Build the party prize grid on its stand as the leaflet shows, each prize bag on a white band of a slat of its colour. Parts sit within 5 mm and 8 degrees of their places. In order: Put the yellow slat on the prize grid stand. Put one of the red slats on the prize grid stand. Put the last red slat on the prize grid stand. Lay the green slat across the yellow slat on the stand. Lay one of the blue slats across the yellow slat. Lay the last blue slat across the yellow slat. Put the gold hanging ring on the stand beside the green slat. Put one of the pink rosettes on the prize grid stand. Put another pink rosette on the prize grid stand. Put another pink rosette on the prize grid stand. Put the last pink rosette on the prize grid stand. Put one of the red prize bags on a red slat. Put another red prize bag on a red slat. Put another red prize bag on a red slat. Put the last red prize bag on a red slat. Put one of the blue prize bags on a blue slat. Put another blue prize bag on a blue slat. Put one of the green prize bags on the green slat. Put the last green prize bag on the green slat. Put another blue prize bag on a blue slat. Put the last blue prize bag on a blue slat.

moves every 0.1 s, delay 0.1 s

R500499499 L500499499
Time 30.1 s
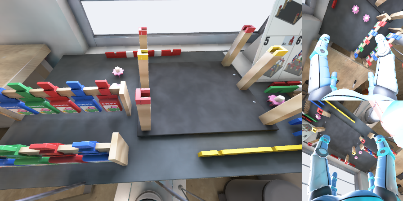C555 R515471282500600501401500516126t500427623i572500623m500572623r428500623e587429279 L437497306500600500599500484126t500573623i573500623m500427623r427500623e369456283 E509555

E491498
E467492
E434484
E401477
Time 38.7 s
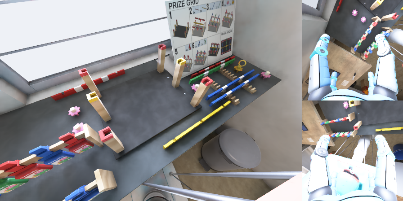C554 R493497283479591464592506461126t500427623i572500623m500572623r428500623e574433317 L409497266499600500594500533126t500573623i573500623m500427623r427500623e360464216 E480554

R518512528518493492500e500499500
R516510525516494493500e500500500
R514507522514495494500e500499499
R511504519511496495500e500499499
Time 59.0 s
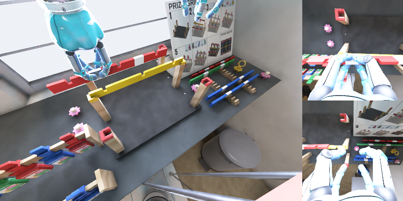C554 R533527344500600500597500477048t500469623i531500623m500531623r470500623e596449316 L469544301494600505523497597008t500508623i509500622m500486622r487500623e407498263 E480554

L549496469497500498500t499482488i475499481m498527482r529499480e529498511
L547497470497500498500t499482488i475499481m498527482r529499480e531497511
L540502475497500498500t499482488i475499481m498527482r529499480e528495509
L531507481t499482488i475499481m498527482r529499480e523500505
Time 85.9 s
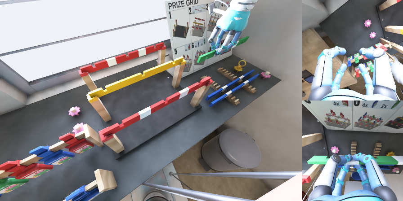C554 R563555347500600500599501483009t500491622i510500622m500513622r488500622e612462309 L408527279500600500570500572048t500531623i531500623m500469623r469500623e362470222 E480554

R466477456500479500500
R463488452500476500500
R461494452499475500500e479500513
R460497453499474499500e471503517
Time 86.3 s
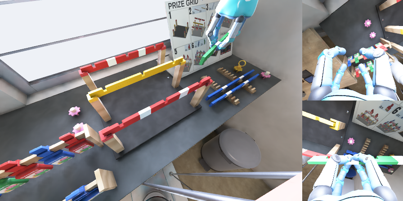C554 R549544330500600501599500513009t500491622i510500622m500513622r488500622e611457310 L408527279500600500570500572048t500531623i531500623m500469623r469500623e362470222 E480554

R457497455500472500500e463505519
R453497459500468500500e455505521
R450497465499464500500e446505520
R448497475499459500500
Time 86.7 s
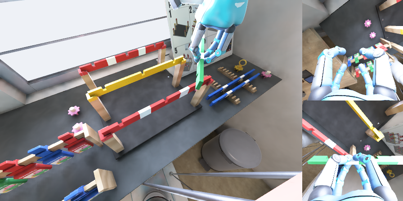C554 R529543311500600500584500554009t500491622i510500622m500513622r488500622e595458318 L408526279500600500570500572048t500531623i531500623m500469623r469500623e362470222 E480554

R448497485499457501500
R453500492499462501500
R463504496500469501500
R479510498500481501500
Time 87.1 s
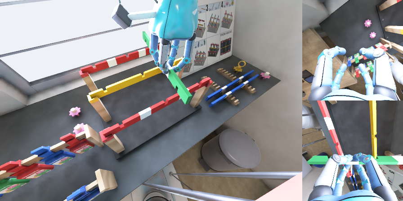C554 R507543303501600499539501592009t500491622i510500622m500513622r488500622e571461323 L408528279500600500570500572048t500531623i531500623m500469623r469500623e362471222 E480554

R492513499
R499510499500499500500
hold
R501500500
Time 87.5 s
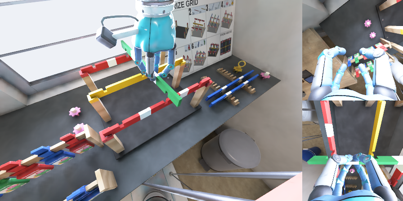C554 R501548303501600499523501597009t500491622i510500622m500513622r488500622e564465323 L408528279500600500570500572048t500531623i531500623m500469623r469500623e362471222 E480554

R501499500
Rt500516490m501474482
Rm501474482
Rm501474482
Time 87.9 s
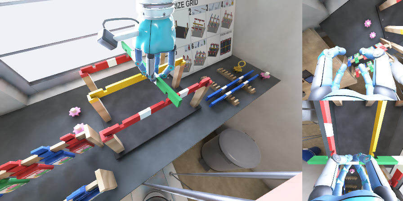C554 R501549303501600499523501597009t500490622i510500622m500512622r488500622e565466323 L408528279500600500570500572048t500531623i531500623m500469623r469500623e362471222 E480554

Rm501474482
Rm501474482
R499501499501500501500m501474482
R499503498502500501500m501474482
R499504496502500500500i473500479m502474482
R499503497502500500500m502474482
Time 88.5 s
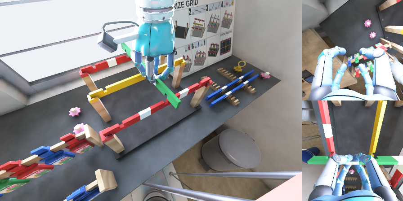C554 R501550303500600501523499597009t500490622i510500622m500512622r488500622e564466323 L408528279500600500570500572048t500531623i531500623m500469623r469500623e362471222 E480554

R499504498502500500500m502474482
R499504498m502474482
R500504499m502474482
R501504499m502474482
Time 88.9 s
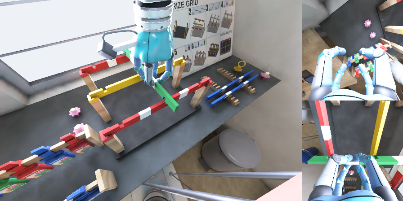C554 R500552302500600503523497597009t500490622i510500622m500512622r488500622e563468323 L408528279500600500570500572048t500531623i531500623m500469623r469500623e362471222 E480554

R501505500m502474482
R500505500m502474482
R500504499m502474482
R500504499i473500480m502474482
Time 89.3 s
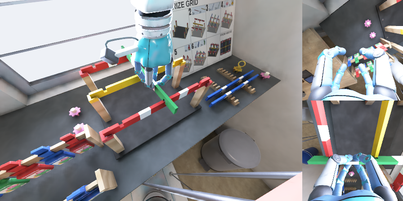C554 R500555302500600503523497597009t500490622i510500622m500512622r488500622e562469323 L408528279500600500570500572048t500531623i531500623m500469623r469500623e362471222 E480554

R500504499m502474482
R500504499m502474482
R500504499i473500479m502474482e497501500
R500505500m502474482
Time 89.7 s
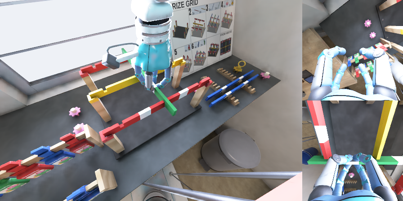C554 R500557302500600503523497597009t500490622i510500622m500513622r488500622e562471323 L408528279500600500570500572048t500531623i531500623m500469623r469500623e362470222 E480554

R500504500m502474482
Rt501515490m502474482
R501499499m502474482
Rt501515491m502474482
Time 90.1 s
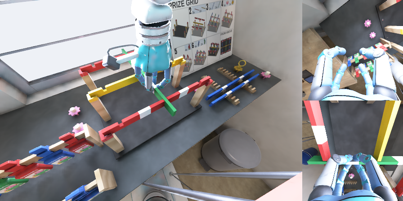C554 R500557302500600503523497597009t500490622i510500622m500513622r488500622e561470323 L408527279500600500570500572048t500531623i531500623m500469623r469500623e362470222 E480554

R500499500t501515491m502474482
Rt501515491m502474482
Rm502474482
Rm502474482
Rt500509495i484500490m502485491r515500491
Rt500501499i498500499m500498499r502500499
Rt500499500i501500500m500501500r499500500
Rt500498500i503500500m500502500r498500500
Rt500497500i503500500m500503500r497500500
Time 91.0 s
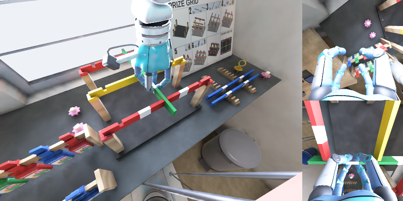C554 R500557302500600503523497597013t500488622i511500623m500514623r486500623e561470323 L408527279500600500570500572048t500531623i531500623m500469623r469500623e362470222 E480554

Rt500492500i509500500m500507500r493500500
Rt500490500i511500500m500509500r491500500
Ri508500500m500506500r494500500
Rt500497500i504500500m500502500r498500500
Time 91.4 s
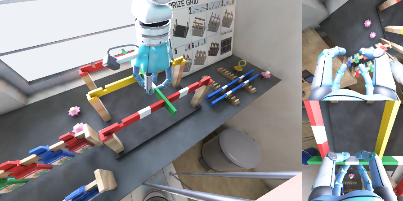C554 R500557302500600503523497597028t500480622i520500623m500521623r479500623e561470323 L408527279500600500570500572048t500531623i531500623m500469623r469500623e362470222 E480554

R501494499t500493500i507500500m500506500r493500500
R501486499i507500500m500506500
R505477501500503500500
R514471503500508500500
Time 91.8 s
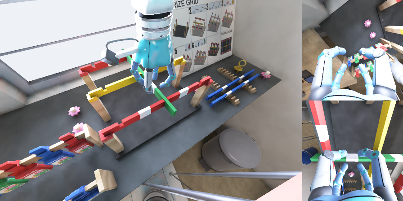C554 R501554302500600503523497597041t500473622i527500623m500527623r473500623e562469323 L408527279500600500570500572048t500531623i531500623m500469623r469500623e362470222 E480554

R528471507500515501500
R545478511500524501500
R556486513500530500500
R560491514499532500500
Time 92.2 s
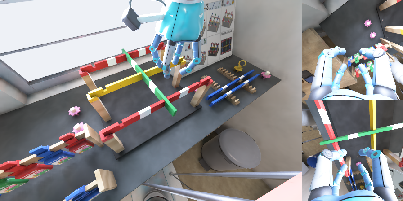C554 R515543306500600503549498587043t500472622i529500623m500528623r471500623e577461323 L408527279500600500570500572048t500531623i531500623m500469623r469500623e362470222 E480554

R559496515499532500500e562489480
R559503515500532500500e558493475
R558510515500532500500e551496473
R556517515499531500500
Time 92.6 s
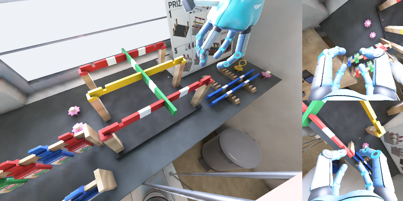C554 R542543313500600502584499554043t500472622i529500623m500528623r471500623e604456314 L408526279500600500570500572048t500531623i531500623m500469623r469500623e362470222 E480554

R554524514499530500500
R551530513500528500500
R549532513500527500500
R548534514500526500500
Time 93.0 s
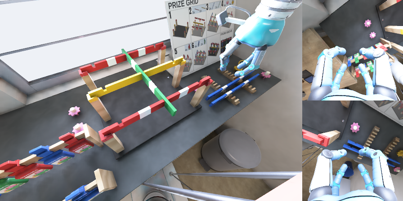C554 R565555319500600501599500512043t500472622i529500623m500528623r471500623e620458303 L408527279500600500570500572048t500531623i531500623m500469623r469500623e362470222 E480554

R545534513500524500500
R537532510500520500500
R525528506500514500500
R512522503500507500500e497510505
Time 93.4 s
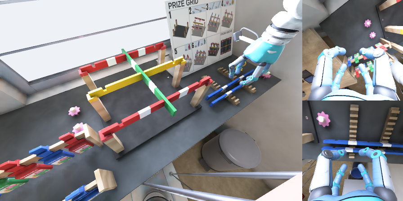C554 R583570324500600500598500479043t500472622i529500623m500528623r471500623e626463297 L408527279500600500570500572048t500531623i531500623m500469623r469500623e362470222 E480554

R504514501
R500506500
R500502499
hold
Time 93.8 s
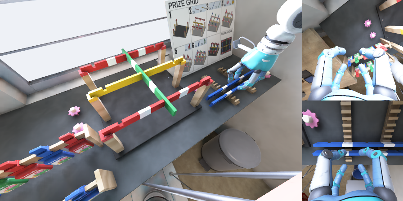C554 R585576324500600500597500476043t500472622i529500623m500528623r471500623e625466299 L408527279500600500570500572048t500531623i531500623m500469623r469500623e362470222 E480554

hold
hold
R500501499t500503500i496500500m500496500r504500500
R501504498
R502508497t500503500i496500500m500496500r504500500
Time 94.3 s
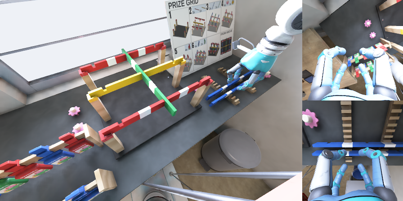C554 R585577324500600500597500476040t500473622i527500623m500527623r473500623e625467299 L408527279500600500570500572048t500531623i531500623m500469623r469500623e362470222 E480554

R502510497500499499500t500503500i496500500m500496500r504500500
R502512498t500503500i496500500m500496500r504500500
R501512499t500503500i496500500m500496500r504500500
R500510499t500503500i496500500m500496500r504500500
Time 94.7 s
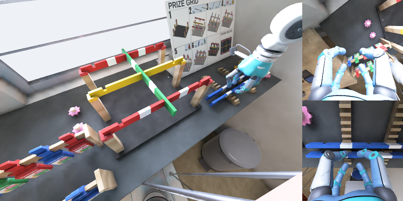C554 R585582323501600500597499477032t500477622i523500623m500522623r477500623e624470300 L408527279500600500570500572048t500531623i531500623m500469623r469500623e362470222 E480554

R501508499t500503500i496500500m500496500r504500500
R500506499t500503500i496500500m500496500r504500500
R500504500t500503501i496500500m500496500r504500500
Rt500503501i495500500m500496500r505500500
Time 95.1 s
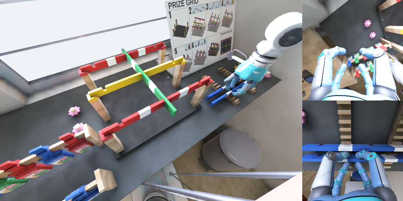C554 R585586323501600500597499477024t500480622i518500623m500518623r482500623e623473301 L408527279500600500570500572048t500531623i531500623m500469623r469500623e362470222 E480554

Rt500504500i495500500m500496500r505500500
Rt500505500i495500500m500495500r505500500
Rt500505500i495500500m500495500r505500500
Rt500505500i499500500m500495500r501500500
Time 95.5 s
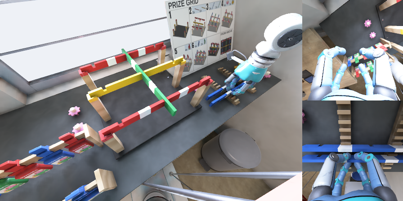C554 R586586323501600500597499477015t500485623i514500623m500514623r486500623e622473301 L408527279500600500570500572048t500531623i531500623m500469623r469500623e362470222 E480554

Rt500501500i497500499m500498499r503500499
Rt500508496i487500493m500487493r514500493
Rt500515491i477500485m500477485r524500485
Rt500519487i472500480m500472480r528500480
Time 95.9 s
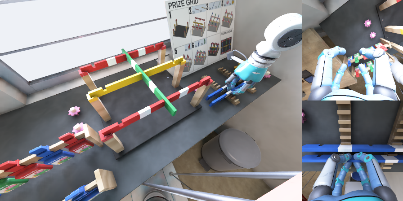C554 R586586323501600500597499477011t500488623i512500623m500512623r488500623e622473301 L408527279500600500570500572048t500531623i531500623m500469623r469500623e362470222 E480554

Rm500474481
R500497500t500517489
R500490500t500516489
R500481500
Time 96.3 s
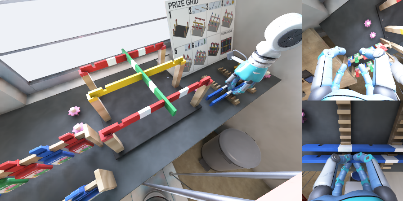C554 R586585323501600500597499477008t500489622i511500622m500511623r489500623e622473301 L408527279500600500570500572048t500531623i531500623m500469623r469500623e362470222 E480554

R500469500
R500459498
R498449498500499500500
R495444497499498500500
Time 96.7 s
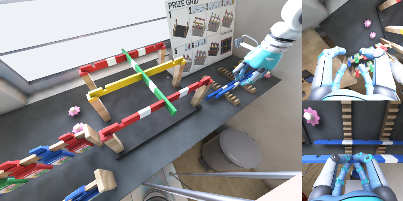C554 R585571323501600500597499477009t500489622i511500622m500511623r489500623e626465297 L408527279500600500570500572048t500531623i531500623m500469623r469500623e362470222 E480554

R486444495499494500500e506471488
R475449492500490500500
R463460489500485500500
R454472487499481500500
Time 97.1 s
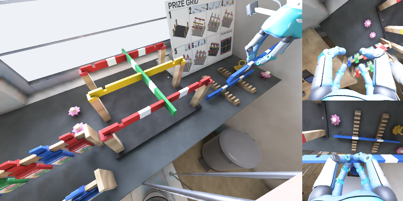C554 R577548321501600501599499488009t500489622i511500622m500511623r489500623e630453292 L408527279500600500570500572048t500531623i531500623m500469623r469500623e362470222 E480554

R447484485499479500500
R445493484499478500500e467506535
R444497484500477501500
R444497484500477501500
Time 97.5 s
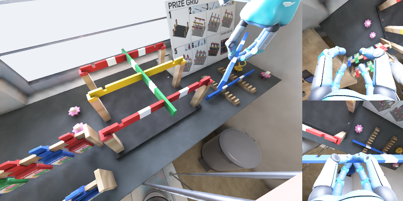C554 R554542315501600500598500520009t500489622i511500622m500511623r489500623e620454303 L408527279500600500570500572048t500531623i531500623m500469623r469500623e362470222 E480554

R444497484500477500500
R444497485500478500500e444508529
R443497484499478501500
R443497484500477501500
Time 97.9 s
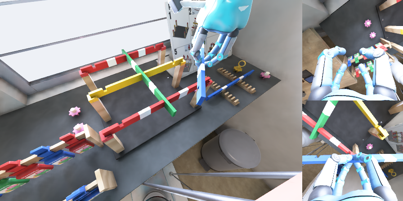C554 R529543308501600500586500552008t500489621i511500622m500511622r489500623e598459317 L408528279500600500570500572048t500531623i531500623m500469623r469500623e362471222 E480554

R444498484500477501500
R444496484500478501500
R444497484500478500500e440504503
R443497484500477501500e439501497
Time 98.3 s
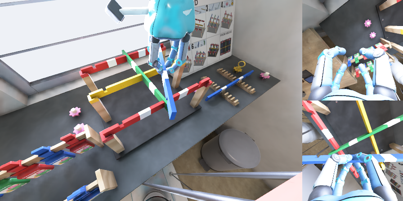C554 R504542302500600499563500577008t500489621i511500622m500511622r489500623e572463323 L408528279500600500570500572048t500531623i531500623m500469623r469500623e362471222 E480554

R444496484500477501500t500515491i474501482m500474481r526501481e444503493
R446496485500478501500
R453502486500482501500
R463506490500486501500
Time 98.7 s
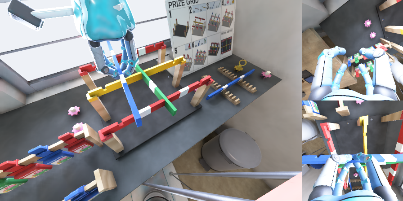C554 R480540295501600499534501594008t500489622i511500622m500511622r489500623e547463321 L408526279500600500570500572048t500531623i531500623m500469623r469500623e362470222 E480554

R479511494500491501500
R493513497
R499509499
R500503500i474501481m500474480r526501480
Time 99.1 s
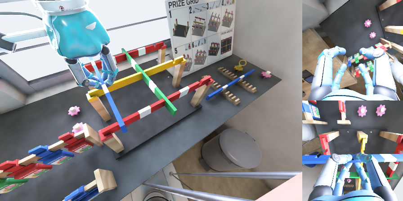C554 R472545293500600499524501597008t500489622i511500622m500511623r489500623e537467317 L408526279500600500570500572048t500531623i531500623m500469623r469500623e362470222 E480554

Ri474501481r526501480
R501499499i474501482r526501481
R501499499i474501482r526501481
Ri474501482r526501481
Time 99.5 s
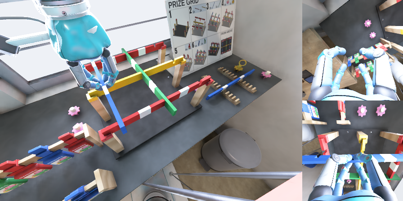C554 R472546293500600499524501597008t500489622i511500622m500511622r489500622e537468317 L408526279500600500570500572048t500531623i531500623m500469623r469500623e362470222 E480554

Ri474501482r526501481
Ri474501482r526501481
Ri474501482r526501481
R500501499502500500500i474502482r526502481
R500503498504499500500i474502481r526502481
R500504497504499501500i474502481r526502481
R500504498504500501500i474502481r526502480
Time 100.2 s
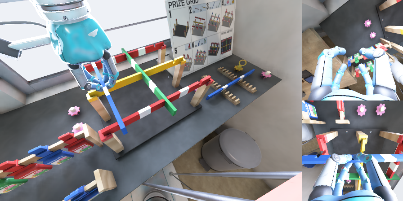C554 R472547293500600502523498597008t500489622i511500622m500511622r489500622e536468317 L408526279500600500570500572048t500531623i531500623m500469623r469500623e362470222 E480554

R501504498503500501500i474502481r526502480
R500504499502500500500i474502481r526502480
R500505499501500500500i474502481r526502480
R500505499i474502481r526502480
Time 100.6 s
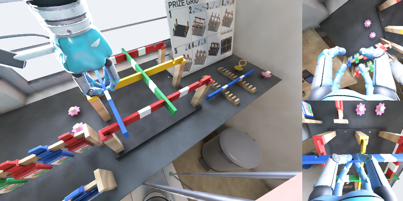C554 R472549293499600506523494597008t500489622i511500622m500511622r489500622e535469316 L408526279500600500570500572048t500531623i531500623m500469623r469500623e362470222 E480554

R501504499i474502481m501473480r526502480
R500504499i474502481m501473480r526502480
R500504499i474502481m501473480r526502480
R500504499i474502481m501473480r526502480
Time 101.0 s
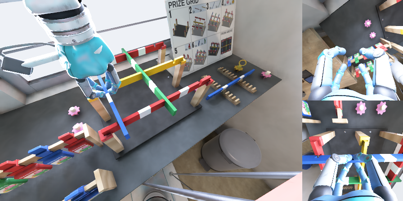C554 R472552293499600506523494597008t500489622i511500622m500511622r489500622e534470316 L408526279500600500570500572048t500531623i531500623m500469623r469500623e362470222 E480554

R500504500i474502481m501473480r526502480
R501505500i474502481m501473480r526502480
R501505500i474502481m501473480r526502481
R500504500i474502481m501473480r526502481
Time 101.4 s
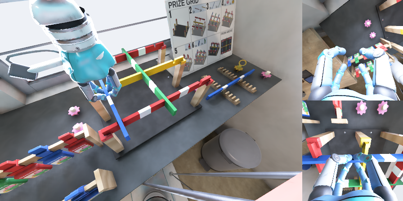C554 R472554293499600506523494597008t500489622i511500622m500511622r489500622e534472315 L408526279500600500570500572048t500531623i531500623m500469623r469500623e362470222 E480554

R500504500t500514491i474502481r526502480
R500503500i474502481r526502480
R500499499i474502481r526502480
Ri474502482m501473480r526502481
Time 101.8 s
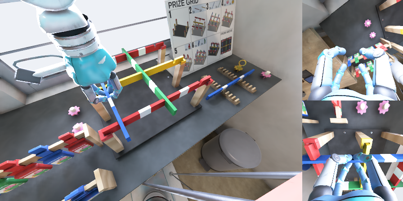C554 R471556293498600507523494597008t500489622i511500622m500511622r489500622e534473315 L408526279500600500570500572048t500531623i531500623m500469623r469500623e362470223 E480554

R500499500i474502481r526502480
Ri474502481r526502480
Ri474502481r526502480
Ri474502481m501473479r526502480
Rt500512493i478502486m501478484r522502485
Rt500505497i491501495m500491495r509501495
R500500500t500499500i501500500m500501500r499500500
Rt500498500i502500500m500502500r498500500
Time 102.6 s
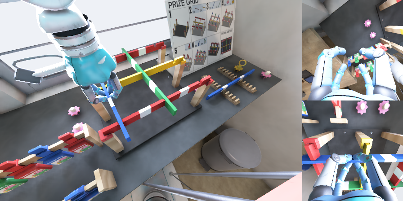C554 R471556293499600507523494597009t500489622i511500622m500511622r489500622e534473315 L408526279500600500570500572048t500531623i531500623m500469623r469500623e362470222 E480554

R501499500t500497500i503500500m500503500r497500500
R501499499t500496500i504500500m500504500r496500500
Rt500492500i509500500m500509500r491500500
Rt500491501i509500500
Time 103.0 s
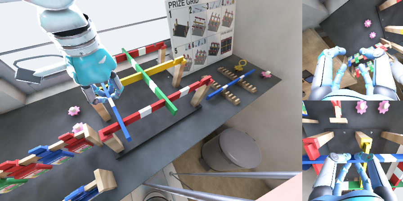C554 R472556293499600506523494597016t500485622i515500623m500515623r486500623e534473315 L408526279500600500570500572048t500531623i531500623m500469623r469500623e362470222 E480554

Rt500495501i506500500m500505500
R500497499t500497501i504500501m500504501r495500501
R500490499t500490500i510500500m500511500r489500500
R501482500i510500500r490500500
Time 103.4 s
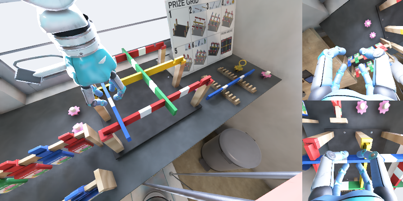C554 R472556293499600506523494597031t500477623i523500623m500522623r478500623e534473315 L408526279500600500570500572048t500531623i531500623m500469623r469500623e362470222 E480554

R509476502500503500500t500493500m500508500
R519473505500508500500
R535480511500515500500
R550490516499521501500
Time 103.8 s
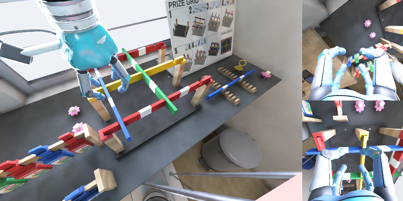C554 R475547294499600506529494596050t500468623i532500623m500531623r469500623e539467318 L408526279500600500570500572048t500531623i531500623m500469623r469500623e362470222 E480554

R557496518499524501500
R558498518499524501500
R557497518499524500500
R557497518498524500500
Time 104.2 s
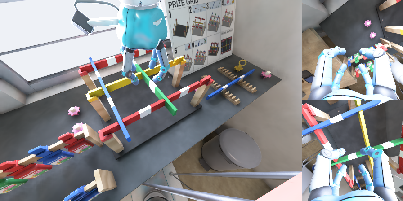C554 R498544302499600506559496581051t500468623i532500623m500532623r468500623e562463323 L408526279500600500570500572048t500531623i531500623m500469623r469500623e362470222 E480554

R557497518498524500500
R557497518499524500500e560489488
R557497518499524500500
R556497518499524500500
